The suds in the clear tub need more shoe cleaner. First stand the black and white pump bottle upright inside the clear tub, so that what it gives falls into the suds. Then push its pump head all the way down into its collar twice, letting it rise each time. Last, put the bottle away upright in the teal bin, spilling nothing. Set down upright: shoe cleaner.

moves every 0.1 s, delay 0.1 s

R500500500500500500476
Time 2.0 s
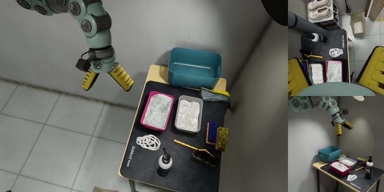C559 R476640341510585448404521516087e435600389

R501501499500499501500
R505500497500497501500
R511500492501494502500
R518500488502490504500
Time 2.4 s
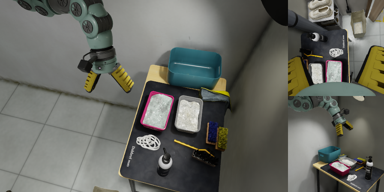C559 R478641339511585449403519512075e437601387

R525499483502487505500
R530498479501484505500
R532500478501482506500
R533500477502481506500
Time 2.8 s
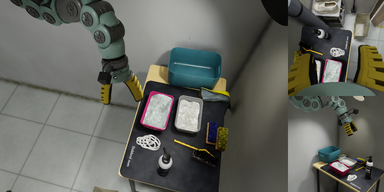C559 R488641332514587453401513493064e444600379

R533499477502481505500
R533499477501481505500e526491474
R533499478501480504500
R534498478501480503500
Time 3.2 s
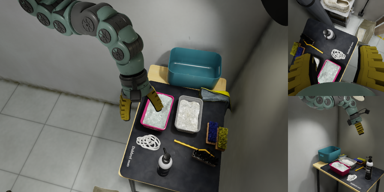C559 R503641323519589459406505467064e455598366

R530499479500482503500
R527499482499484503500
R521500488500488502500
R514499492500492501500
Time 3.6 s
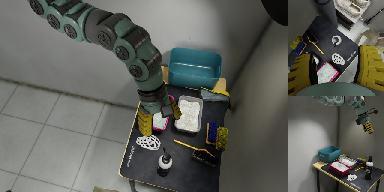C559 R514641314524591465417500445064e466592355

R507500497
hold
hold
hold
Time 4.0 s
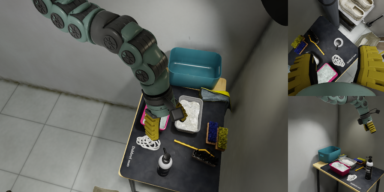C559 R517640313525591466419500441064e469590353

hold
R500499500500499500500
Re500503500
R500499499500500500500e500506500
Re500509500
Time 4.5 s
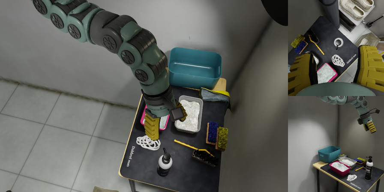C559 R517640313526591466420500440064e469591353

Re500510500
Re500512499
Re501513499
Re502513499
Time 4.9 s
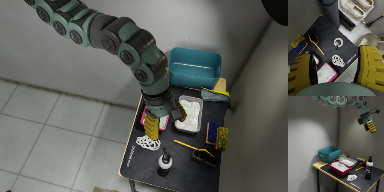C559 R517640313525591466420500440064e469595353

R500500500e502513498
Re502513498
Re502512498
R500501500e502510498
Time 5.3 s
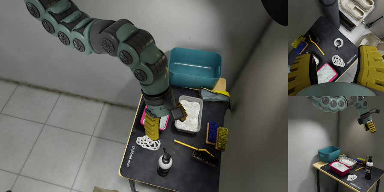C559 R517640313526590466420500440064e470600352

Re502508498
Re502506498
R500501500
hold
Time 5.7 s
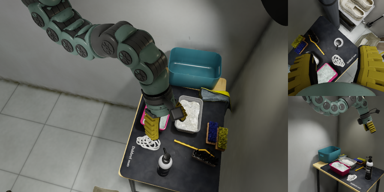C559 R517640313526591466420500440064e470604351

hold
hold
hold
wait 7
R500503500e501504500
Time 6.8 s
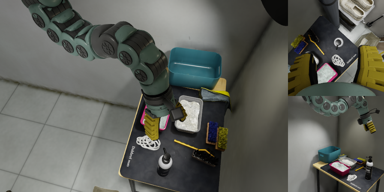C559 R517640313525591466420500440064e470604351

R500508500e501509500
R499514500e500515500
R500519500e500519500
R500525500e499523500
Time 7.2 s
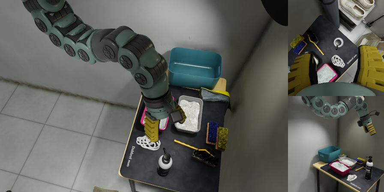C559 R517645313525591466420500440064e471608351

R500528500e499524500
R500524500e499522500
R500520500e500520500
R500518500e500519500
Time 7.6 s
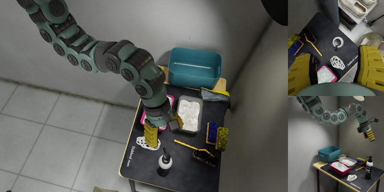C559 R517656313525591466420500440064e470619351

R500520500e500520500
R500521500e500521500
R500520500e501521500
R500521500e500521500
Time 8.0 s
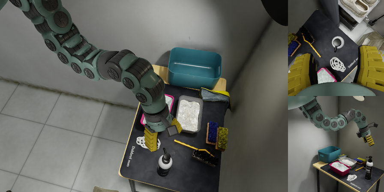C559 R517664313525591466420500440064e470626351

R500521500e500521500
R500520500e500520500
R500519500e500520500
R500520500e500520500
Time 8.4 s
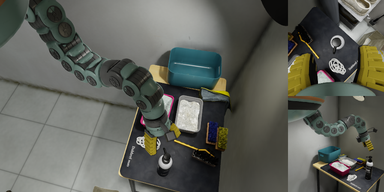C559 R517673313525591466420500440064e470635351

R500520500e500520500
R500517500e501519500
R500513500e501517499
R500507500e501510499
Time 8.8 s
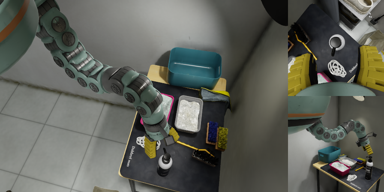C559 R517680313525591466420500440064e470643351

hold
hold
hold
hold
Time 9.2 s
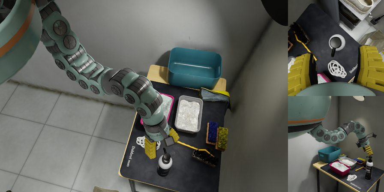C559 R517681313526591466420500440064e471646351

R501509499
R502519498
R503528497
R504530496
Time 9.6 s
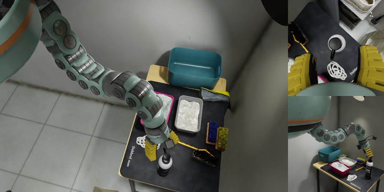C559 R518686312525591466420500440064e471647351

R505529494
R506524493
R505519494
R504515495
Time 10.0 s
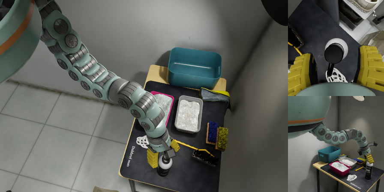C559 R520698310525591467420500440064e472649350

R503508497
hold
hold
hold
R500500500500500500460
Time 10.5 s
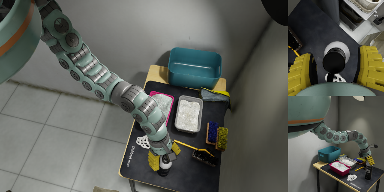C559 R521701309525591466420500440064e474649349

R500499500500500500460
R500499501500500500460
R500499501500500500460
R500500500500500500460
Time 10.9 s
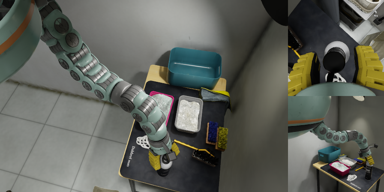C559 R521701309525591466420500440048e473649349

R500500499500500500460
R500500500500500500461
hold
hold
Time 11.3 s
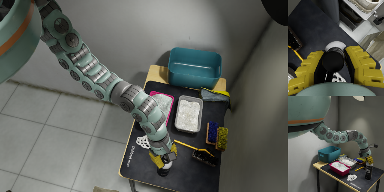C559 R521700309525591466420500440027e473649349

hold
hold
R500492500
R500480500
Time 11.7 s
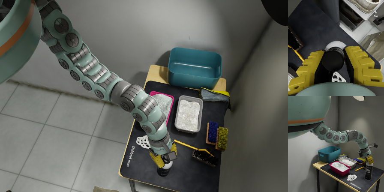C559 R521700309525591466420500440026e473649350

R501465499
R501456500
R505454506500499500500
R510459515500497500500
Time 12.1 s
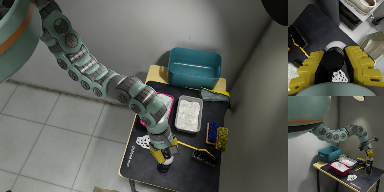C559 R521685309525591466420500440026e473646349

R518474529500492500500
R523489540500488500500
R526497547500486500500e514501529
R527497548500487500500
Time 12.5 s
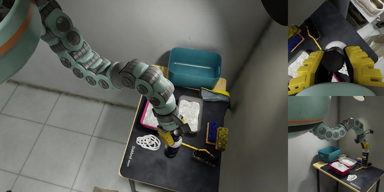C559 R529677325530591471430500428026e479642357

R527497547500487500500
R526498546500487499500
R526499547500487499500
R526498548500487500500
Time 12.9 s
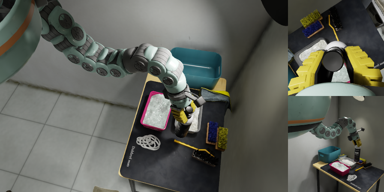C559 R539676343535591476443500418026e483641365

R525498545500487500500
R522498541500489499500
R517497531500492499500
R511498521500494500500
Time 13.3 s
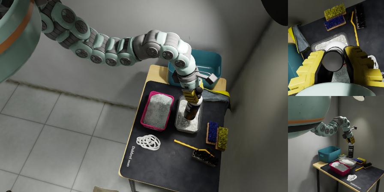C559 R550675362539590483459500409026e490638377

R505500510
hold
hold
hold
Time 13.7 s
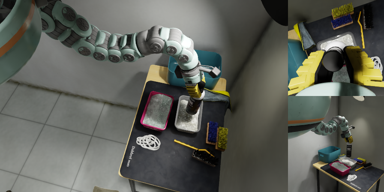C559 R551676365539591484461500408026e491637378

hold
R501509499
R501520499
R501532500
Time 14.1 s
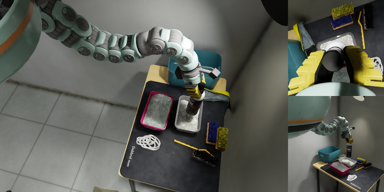C559 R551678365539591484461500408026e491638378

R500539500
R500540500
R500535500
R500525500
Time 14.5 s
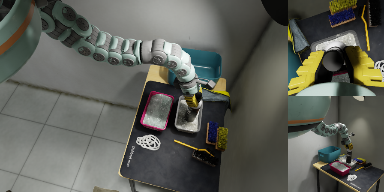C559 R552694365539591483461500408026e490643378

R500515500
R500507500
hold
hold
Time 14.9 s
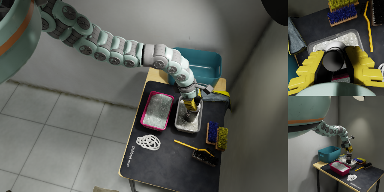C559 R552699365539591483461500408026e491644378

R499503500500500500525
R499502500
hold
R499501500
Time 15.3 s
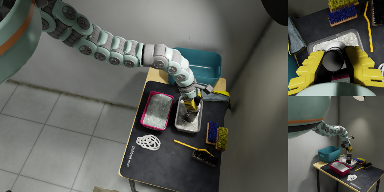C559 R552699365539591483461500408027e491644378

R497494501
R495487502
R493482503
R492479504
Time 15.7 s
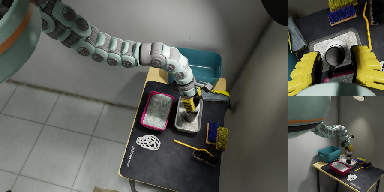C559 R550696365539590483461500408047e489645378

R493477503
R497475502
R499478501
R499485500
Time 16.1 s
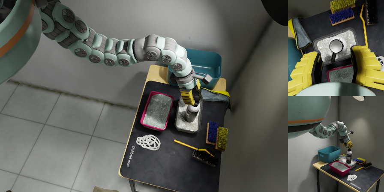C559 R548685366540590483461500408047e487644379

hold
R500498500
hold
hold
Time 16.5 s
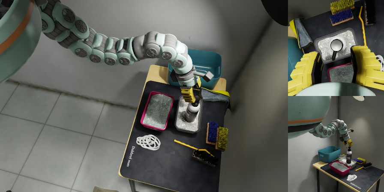C559 R548683366539590483461500408047e487643379

R503500498500500500460
R506501497500500500460
R508500496500500500460
R509500496
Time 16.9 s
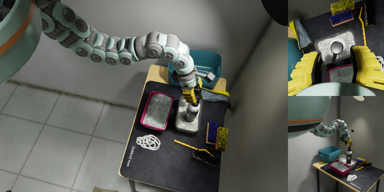C559 R550683366539591484461500408045e488642379

R508501496500500500460
R507501496
R507501497
R507502497
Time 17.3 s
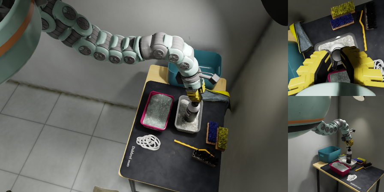C559 R553684364539591483461500408008e492639377

R506505498
R503507499
R499512500
R497514501
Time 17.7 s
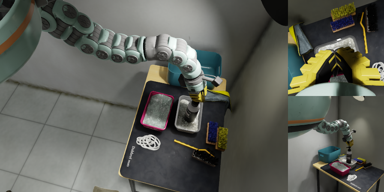C559 R555686363539591483461500408000e494638377

R496514501
R494518501
R494516501
hold
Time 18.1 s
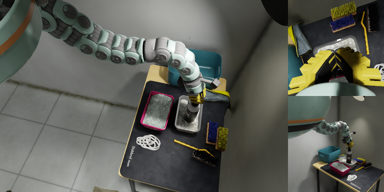C559 R555689363540590483461500408000e492640377

hold
hold
R493514501
R492516501
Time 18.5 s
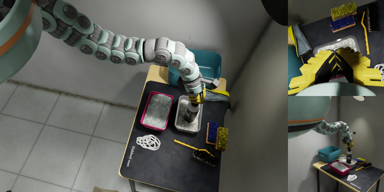C559 R555689363540590483461500408000e492641377

hold
hold
hold
R492516501
